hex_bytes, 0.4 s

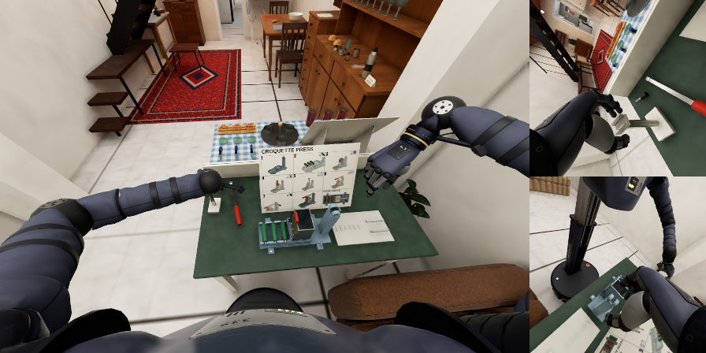R 321 414 282, 2 99 -13, -91 -4 -42, 31, tips 15 15 124, 15 79 126, 6 43 74, -10 40 66, -21 39 59. L -233 601 412, -42 91 -1, 3 0 -100, 42, tips 15 -18 124, 24 -75 125, 6 -75 125, -10 -40 66, -21 -39 60. Base. Head -1 52. Camera 1525, 0 78 62, 100 0 0

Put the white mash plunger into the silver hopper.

800800800800800800AB98008008008008008008008008008008008008008008008047FA7FD800800800D2B7FE7627FE7FD89E7FD8048A7800800800800800800800800800800800800
